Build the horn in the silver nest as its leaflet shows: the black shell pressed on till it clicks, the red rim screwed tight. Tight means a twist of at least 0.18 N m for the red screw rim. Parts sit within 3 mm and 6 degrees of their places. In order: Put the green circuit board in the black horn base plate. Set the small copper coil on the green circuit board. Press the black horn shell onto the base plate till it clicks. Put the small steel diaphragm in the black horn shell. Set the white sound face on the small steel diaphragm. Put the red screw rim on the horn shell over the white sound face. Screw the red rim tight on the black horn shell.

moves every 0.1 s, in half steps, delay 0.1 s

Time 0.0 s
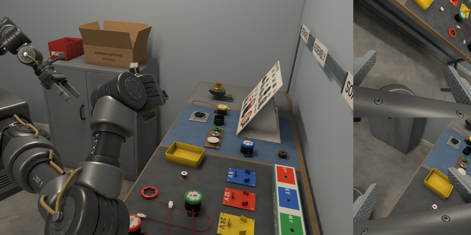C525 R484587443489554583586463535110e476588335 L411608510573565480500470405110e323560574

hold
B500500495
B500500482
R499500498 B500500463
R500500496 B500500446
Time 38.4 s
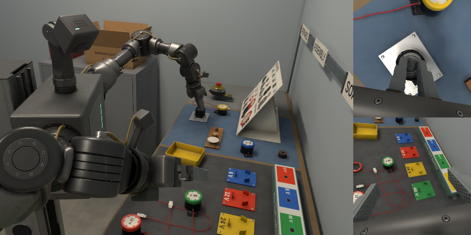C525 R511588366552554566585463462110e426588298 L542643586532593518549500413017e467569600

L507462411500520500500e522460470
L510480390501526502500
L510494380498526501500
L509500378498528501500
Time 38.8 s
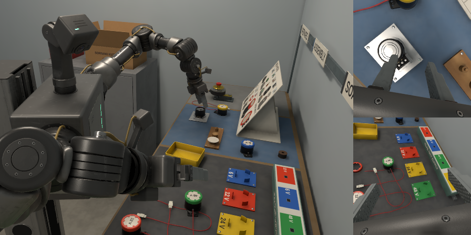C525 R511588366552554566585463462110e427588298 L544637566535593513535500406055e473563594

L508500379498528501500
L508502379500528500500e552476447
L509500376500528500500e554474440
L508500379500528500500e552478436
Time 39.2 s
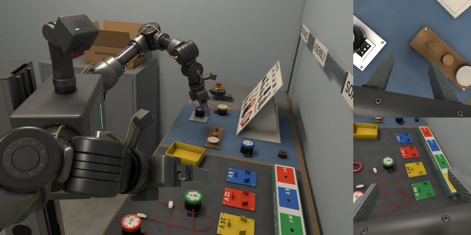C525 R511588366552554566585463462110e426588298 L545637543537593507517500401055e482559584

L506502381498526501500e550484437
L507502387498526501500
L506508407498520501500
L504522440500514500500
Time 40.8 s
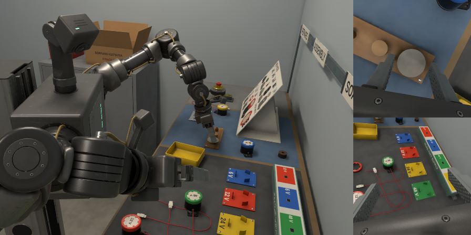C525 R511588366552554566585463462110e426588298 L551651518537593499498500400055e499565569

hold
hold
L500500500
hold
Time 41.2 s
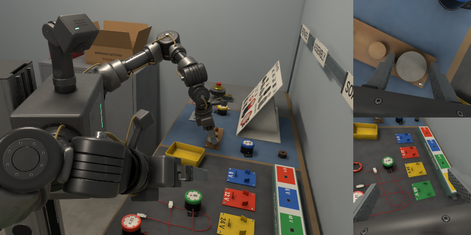C525 R511588366552554566585463462110e426588298 L551652518536593499498500400055e500566568

L500500500500500500496
hold
L500500500500500500496
hold
hold
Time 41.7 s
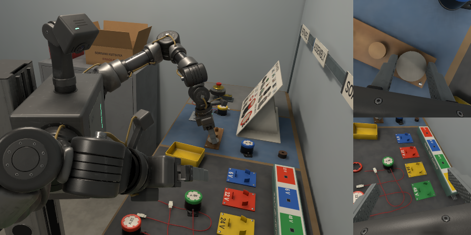C525 R511588366552554566585463462110e426588298 L551652518536593499498500400047e500566568

hold
L498476501
L499452507e480466504
L496432534500494500500e464458519
L492436566500486500500e451464539
L485456598500478500500e444484559
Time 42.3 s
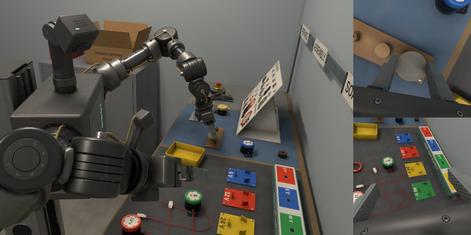C525 R511588366552554566585463462110e426588298 L551642523537593501502500400047e494560572

L484480616500474500500e443500568
L483496625500472500500e443510568
L484496627500472500500
L482496628500470500500
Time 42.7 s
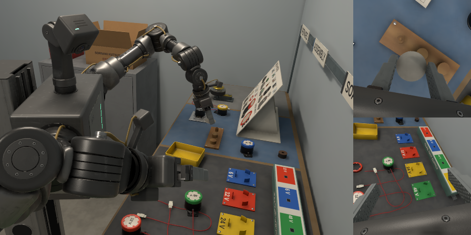C525 R511588366552554566585463462110e427588298 L548639546536593507519500402047e483561585

L481496626500472500500
L481498626502472499500
L481498626503472501500e447516545
L483500619500472500500e452514536
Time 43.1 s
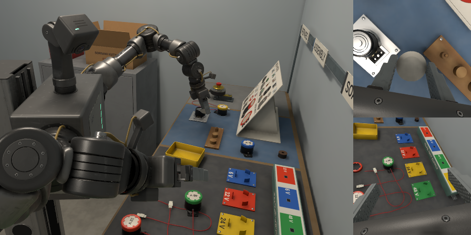C525 R511587366552554566585463462110e426588298 L545639567535593512535499406047e472565595

L484506610500474500500
L489522575502482499500
L496532543
L500528515
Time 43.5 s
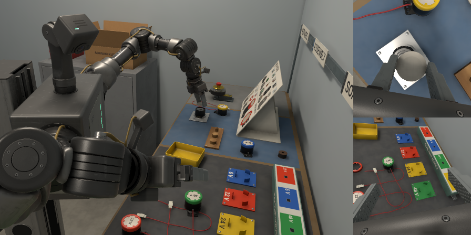C525 R511587366552554566585463462110e426588298 L542642586532593518549500413047e466569600

hold
L499500498500500500500
hold
hold
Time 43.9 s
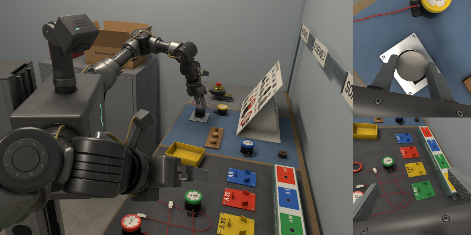C525 R511588366552554566585463462110e426588298 L542644586532593518549500413047e466570600

L500508500
L500514500
L499516498
L500512500
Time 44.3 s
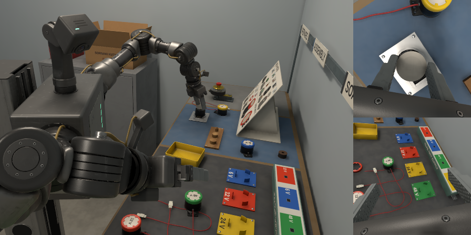C525 R511588366552554566585463462110e426588298 L542646586532593518549500413047e467571601

hold
hold
hold
L500504500500500500510
L500504500500500500507
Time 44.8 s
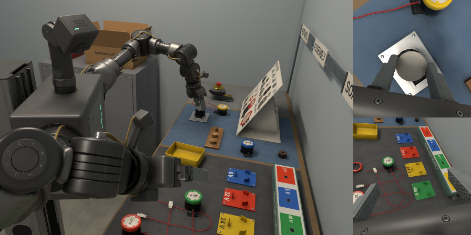C525 R511588366552554566585463462110e426588298 L542646586532593518549500413047e467571601

hold
hold
L500494500
L499474496500498500500
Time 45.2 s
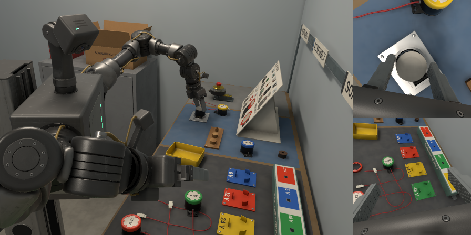C525 R511588366552554566585463462110e426588298 L542646586532593518549500413054e467571601

L496452489498498501507
L487448456497494503500e507460480
L474458420495488504500e516440464
L467478390496484506500e529438454
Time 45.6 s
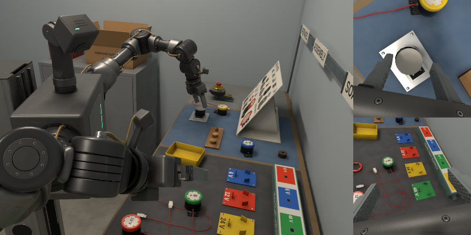C525 R511587367552554565585463462110e426588298 L540638579530594517552499415061e468565598

L463492379494484507500e536440445
L462502377494484507500e543446440
L461506380491482506500e545452435
L461506376491482506500
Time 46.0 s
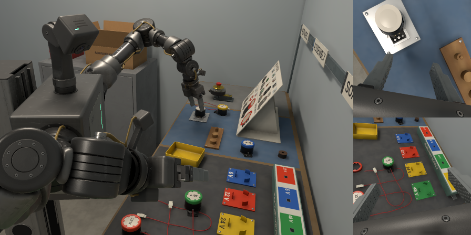C525 R511588366552554566585463462110e427588298 L533637559526595517560498420061e475554586

L461506376492482507500
L462504373492482507500
L460506374492482507500e553472416
L461504376491482506500e548472414
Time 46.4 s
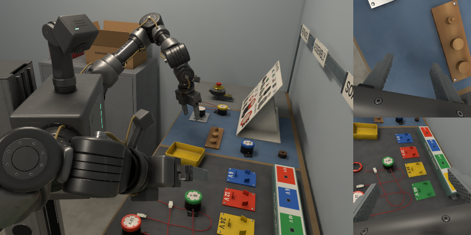C525 R511588366552554566585463462110e427588298 L525638533520597516571497429061e485548572

L461506376491484506500e544476411
L462504373490484506500e543482408
L463504375492484507500e539486405
L463504375492482507500e538490401
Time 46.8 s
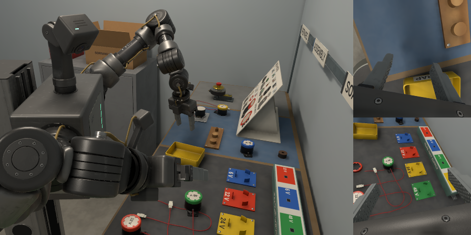C525 R511588366552554566585463462110e427588298 L519639512516598513577496437061e493544554

L461504376491482506500e533494400
L461504376491482506500e527496401
L462504377491482506500e523500400
L463504375491482506500e518504400
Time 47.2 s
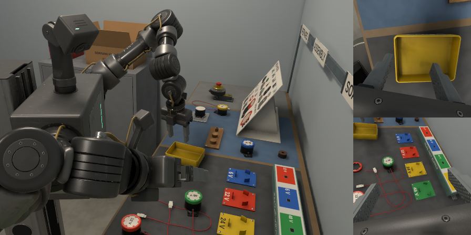C525 R511588366552554566585463462110e427588298 L511640489510599510584497446061e499543534

L464504377491484506500e515506402
L463504375491484506500e517518403
L461504376492482507500
L461504376491482506500
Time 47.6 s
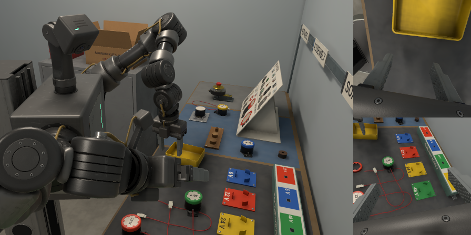C525 R511588366552554566585463462110e427588298 L504640465506600506590497456061e502545515

L462504377491482506500
L463504381491484506500
L467506390493486505500
L476516419495490504500
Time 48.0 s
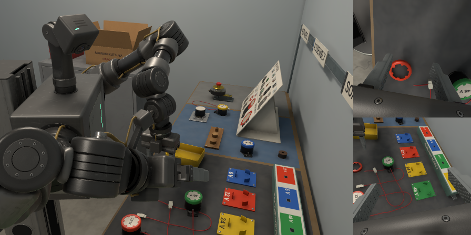C525 R511588366552554566585463462110e427588298 L497641442501600502595499467061e501549497

L485526452496492501500
L494524481
hold
hold
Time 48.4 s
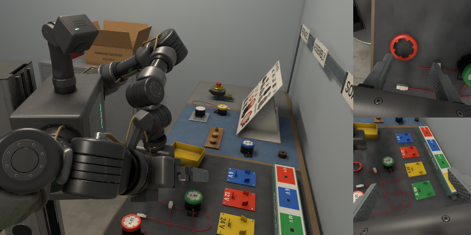C525 R511588366552554566585463462110e427588298 L494645433500600500596500472061e501553491

hold
hold
L487516510
L476534516
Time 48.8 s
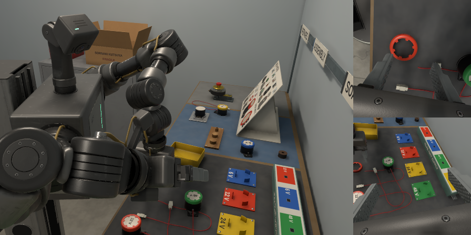C525 R511588366552554566585463462110e427588298 L494646433500600500596500472061e502553491

L474550517e514524497
L485550510
L493544505
L499532503500500500496
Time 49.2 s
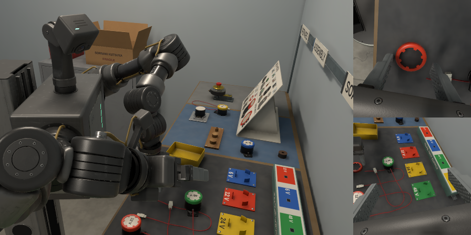C525 R511588366552554566585463462110e426588298 L490654435500600500596500472061e504558490

L501518502
L501510502
L500504500500500500496
L500500500500500500496
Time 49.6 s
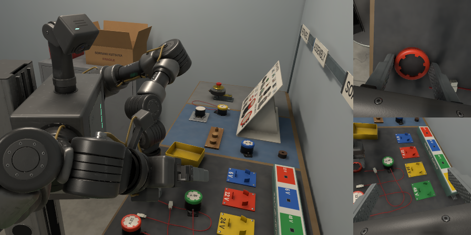C525 R511588366552554566585463462110e426588298 L491658435500600500596500472054e505560489

L500498500500500500496
L500500500500500500496
hold
L498500501500500500496
hold
L500486500
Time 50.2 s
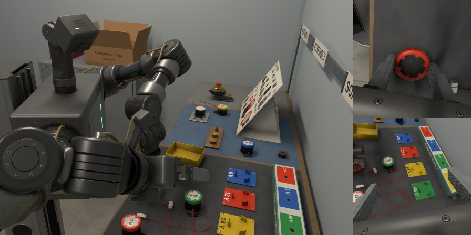C525 R511588366552554566585463462110e426588298 L490658435500600500596500472053e505560489

L500464500
L503436507500498500500
L506412521500494500500
L516418550500486500500
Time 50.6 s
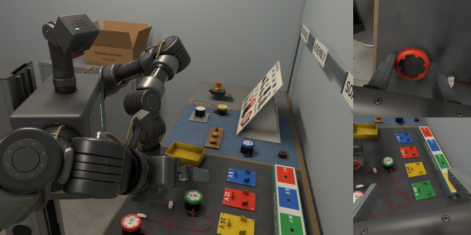C525 R511588366552554566585463462110e426588298 L491647437500600500596500473053e503554493

L527446584500478500500e502462596
L537478610501470502500e513482613
L539494620501466502500e513494620
L539498620501466502500e511502620
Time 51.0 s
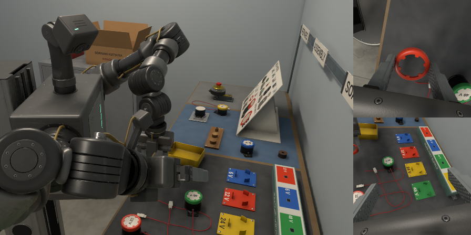C525 R511587366552554566585463462110e426588298 L497640455500600500600500490053e504549513

L539498620500466500500e503504621
L539498620500466500500e494506621
L539498618502466499500
L539498620502466499500
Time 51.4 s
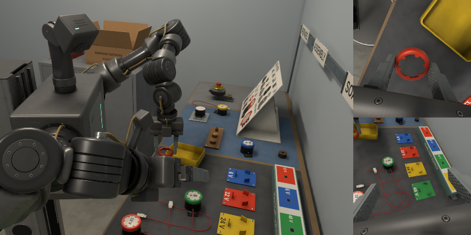C525 R511588366552554566585463462110e426588298 L503640475500600499600500510053e504550537

L539498620502466499500
L539498620500466500500
L539498620500466500500e454500600
L539496620500466500500e445490589
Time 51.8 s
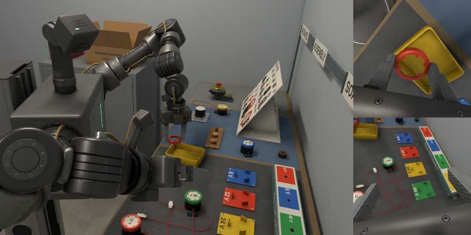C525 R511588366552554566585463462110e426588298 L511639497500600499595500532053e498552558

L539496618502466499500e446494582
L538496616502466499500e454510579
L540498617502466499500e453506566
L541498619500466500500e449498557
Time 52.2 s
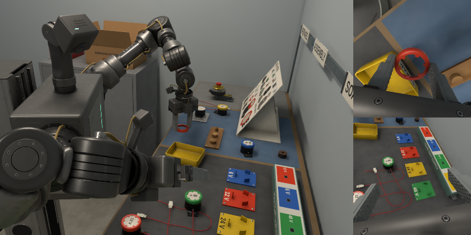C525 R511588366552554566585463462110e426588298 L518639520500600500585500552053e488553573

L539498620500466500500e454502551
L539496618502466499500e461512548
L539496618502466499500e470518542
L541496619502466499500e475516534
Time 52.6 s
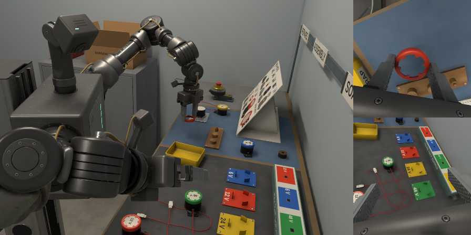C525 R511587366552554566585463462110e427588298 L526638542500600499571501570053e480554583

L541498619502466499500e481516527
L540498617502466499500e488514520
L540498617502466499500e494514513
L540498616502466499500e505514507
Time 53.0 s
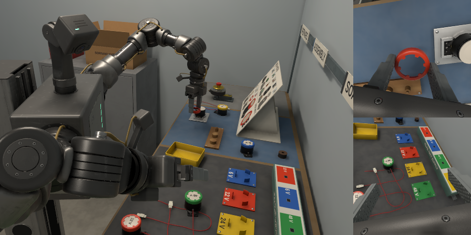C525 R511587366552554566585463462110e426588298 L533638565500600499554501584053e477557587

L539504614502468499500e512516502
L531514589502474499500
L520530555502484499500
L511532522
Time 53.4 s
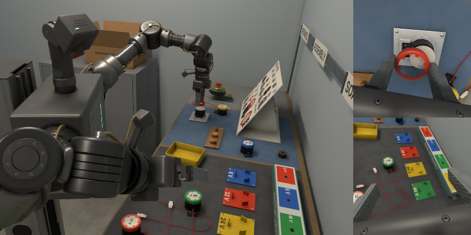C525 R511588366552554566585463462110e426588298 L540640584500600499536501593053e479561588

hold
L502504499
hold
hold
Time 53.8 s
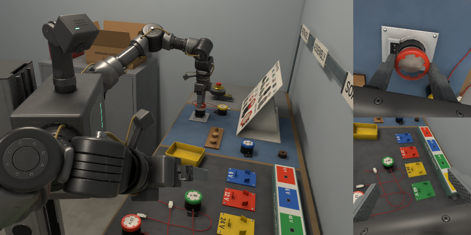C525 R511588366552554566585463462110e426588298 L541643586500600500535500594053e480562588

L500510500
L502520499
L502526499
L502520499
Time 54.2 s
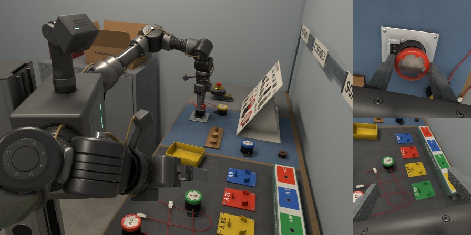C525 R511588366552554566585463462110e426588298 L541645586500600500535500594053e480564589

L500512500
hold
hold
L500502500500546500500
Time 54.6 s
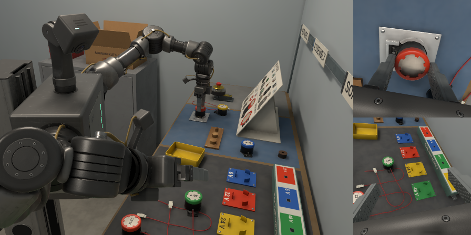C525 R511588366552554566585463462110e426588298 L541647586500600500535500594053e480565589

L500502500500592500500e499486492
L500502500500622500500e500490494
L500502500500626500500
L500502500500626500500e501504502
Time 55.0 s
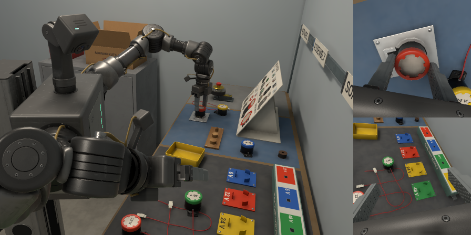C525 R511588366552554566585463462110e427588298 L541647586500600500586500552053e480563588

L500502500500628500500
L500502500500626500500e501504502
L500502500500626500500
L500502500500626500500e501502502
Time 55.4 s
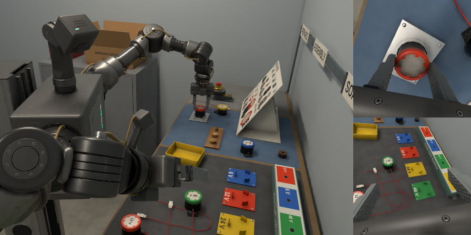C525 R511588366552554566585463462110e427588298 L541647586500600500596500472053e480563588

L500502500500626500500
L500502500500624500500e501504502
L500502500500626500500
L500502500500626500500e500502500
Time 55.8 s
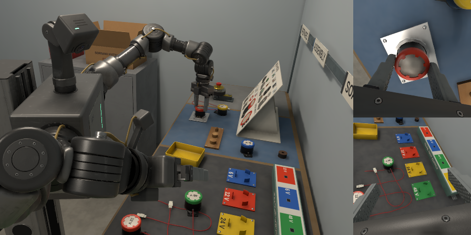C525 R511588366552554566585463462110e426588298 L541647586500600500553500415053e481563588

L500502500500628500500e500502500
L500502500500624500500
L500502500500626500500e501504502
L500502500500626500500
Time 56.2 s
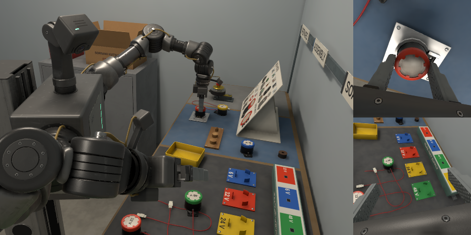C525 R511587366552554566585463462110e427588298 L541647586500600500474500403053e481563588

L500502500500626500500e500506504
L498502501500626500500
L498502501500626500500e499504503
L498502501500626500500
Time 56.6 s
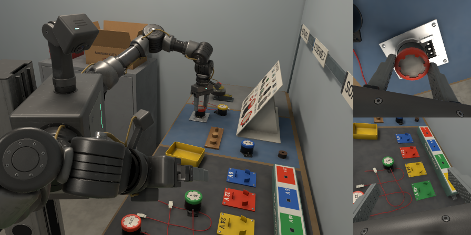C525 R511588366552554566585463462110e426588298 L541647586500600500407500464053e481563588

L500502500500618500500
L500502500500580500500
hold
hold
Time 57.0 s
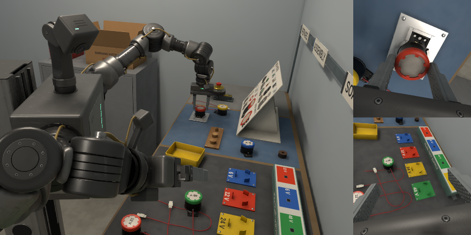C525 R511588366552554566585463462110e426588298 L541648586500600500402500518053e481562587

hold
L500502500500500500510
L500502500500500500506
hold
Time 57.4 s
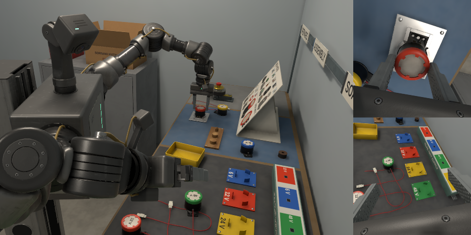C525 R511588366552554566585463462110e426588298 L541648585500600500402500519063e481562587

hold
L500498500500492500500
L500498500500454500500
L500500500500412500500
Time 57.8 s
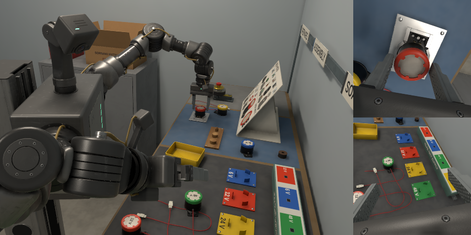C525 R511588366552554566585463462110e427588298 L541648585500600500400500510059e481562588

L500500500500386500500
L501500502500380500500
L501500502500378500500
L500500500500378500500
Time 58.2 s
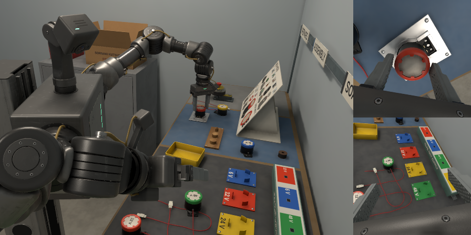C525 R511588366552554566585463462110e427588298 L541648586500600500422500438059e481566589

L500500500500378500500
L500500500500376500500e500500500
L500500500500378500500
L500498500500378500500e500492496
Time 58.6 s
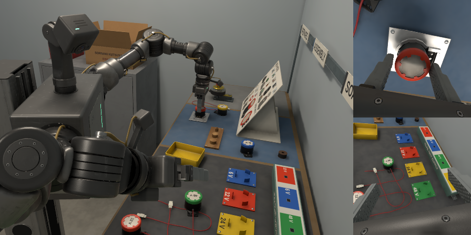C525 R511587366552554566585463462110e427588298 L541648586500600500490500400059e481568590

L498500501500378500500e500498500
L501500502500378500500
L500500500500378500500e500498500
L498500501500378500500
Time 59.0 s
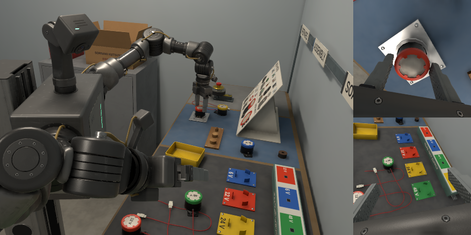C525 R511588366552554566585463462110e426588298 L541648586500600500572500431059e481568590

L500498500500378500500e499494498
L498500501500378500500e499496498
L500500500500378500500
L498500501500378500500e500500500
